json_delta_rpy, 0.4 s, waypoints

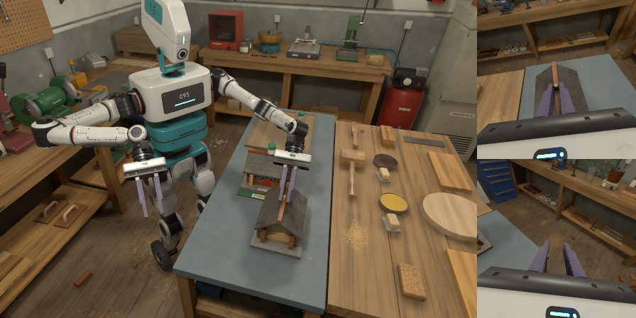R 556 -365 206, 74 -27 -61, -34 -94 0, 36. L 735 31 163, 43 -63 -64, -83 -56 0, 15. Base. Camera 1220 -575 881, -63 51 -59, 63 78 1

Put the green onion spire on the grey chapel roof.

{"right": {"position": {"x": -0.1, "y": 0.0, "z": 0.1}, "rotation": {"roll": -0.2, "pitch": 0.2, "yaw": 0.4}}, "left": {"position": {"x": -0.2, "y": -0.2, "z": 3.3}, "grip": 0.27}}
